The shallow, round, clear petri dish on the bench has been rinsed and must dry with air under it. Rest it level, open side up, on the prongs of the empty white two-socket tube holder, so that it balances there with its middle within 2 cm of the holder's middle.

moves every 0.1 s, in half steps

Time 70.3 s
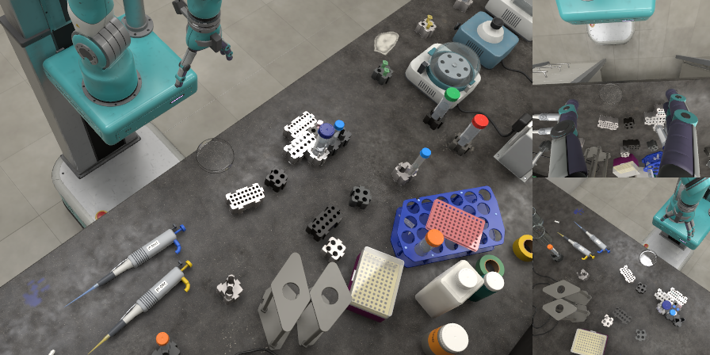C561 R498700422500600500575500566106t500437622i510562623m490562623e442649455

hold
hold
R500502500e500492500
Re500484500
Re500476500
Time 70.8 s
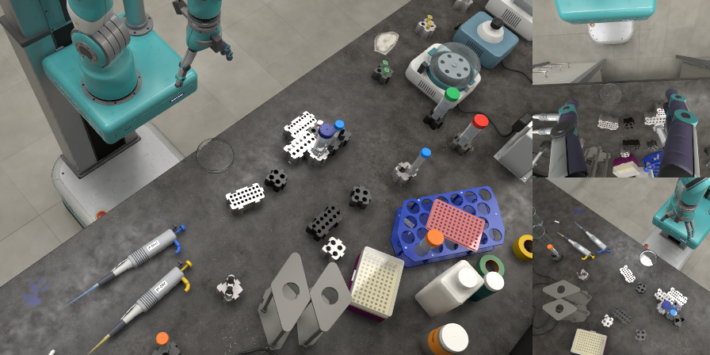C561 R498701422500600500575500566106t500437622i510562623m490562623e442647455

Re500470500
Re500466500
Re500462500
Re503460499
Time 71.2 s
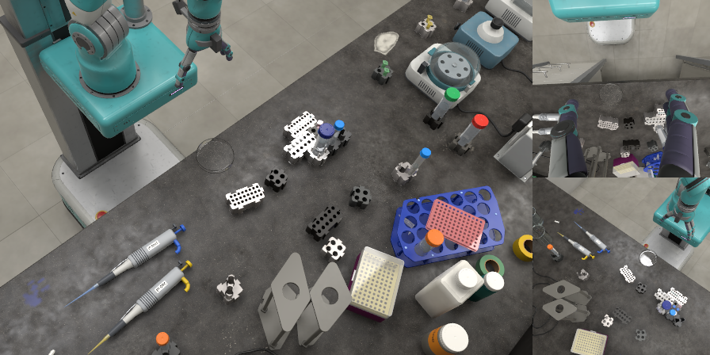C561 R498701422500600500575500566106t500437622i510562623m490562623e442640455

Re504458497
Re504458497
Re505460498
Re506464496
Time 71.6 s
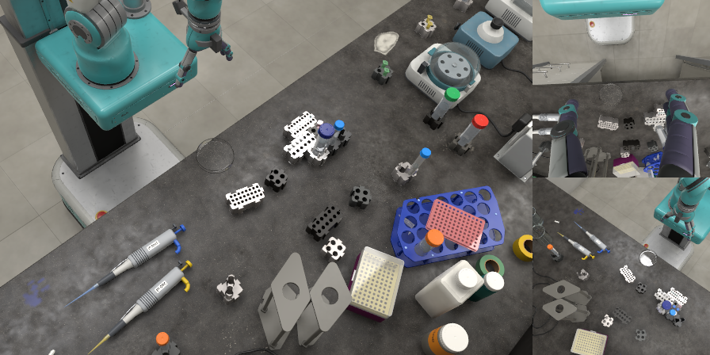C561 R498701422500600500575500566106t500437622i510562623m490562623e443631455

R500498500e504470497
Re504476497
hold
Re501490498
